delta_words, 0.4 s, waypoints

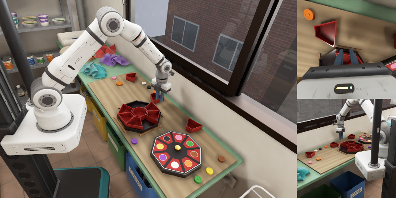R 109 685 910, 0 100 -1, 76 0 -64, 20. Base. Camera 1601, 4 61 79, 100 -6 0

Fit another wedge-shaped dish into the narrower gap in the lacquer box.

R right 3 down 18 away 61 cw 16 B500500500
